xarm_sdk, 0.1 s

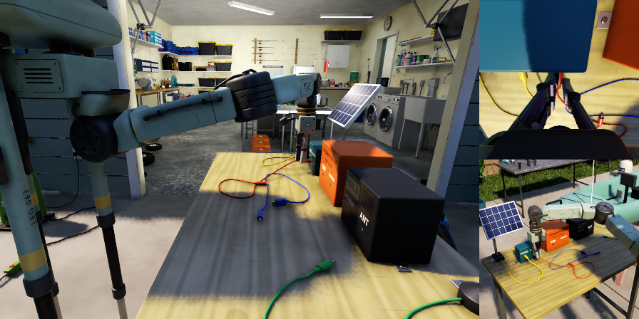R 754 281 858, 1 0 -100, 0 -100 0, 11. Base. Camera 575 -605 1118, -4 95 -29, 100 5 1
arm.set_servo_cartesian([754.2, 280.8, 857.5, -180.0, -0.4, -0.1])
arm.set_gripper_position(78)
base.move(0.0, 0.0, 0.0)

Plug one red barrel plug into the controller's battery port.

arm.set_servo_cartesian([760.9, 280.8, 857.5, -179.9, -0.8, -0.4])
arm.set_gripper_position(0)
base.move(-0.1, 0.0, 0.0)
